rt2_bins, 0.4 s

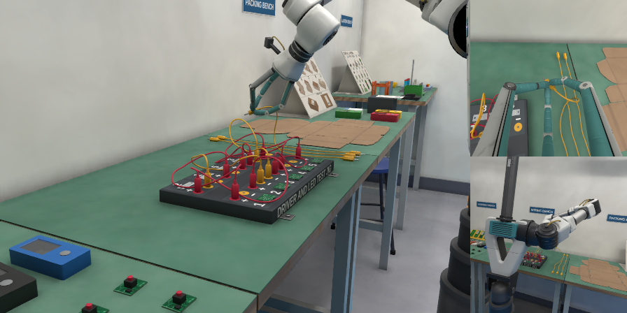R 593 -171 929, 65 -21 -73, -51 -83 -21, 2, tips 0 -4 197, 9 2 198, -9 3 198. Base. Camera 107 947 1102, 42 -87 -25, -90 -44 1

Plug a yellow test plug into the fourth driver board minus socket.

0 85 142 128 86 146 160 255 128 128 128 128 128 128 128 128 128 128 128 128
